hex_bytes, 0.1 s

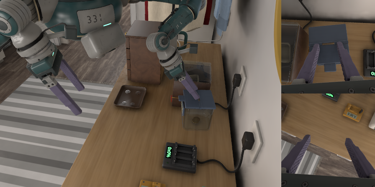R -161 363 465, 38 92 8, 11 4 -99, 80. L 184 502 668, 59 81 -4, -6 0 -100, 40. Camera 650, -1 61 80, 100 1 0

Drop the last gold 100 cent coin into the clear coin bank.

8008008008008008000007D57FC73680080080080A
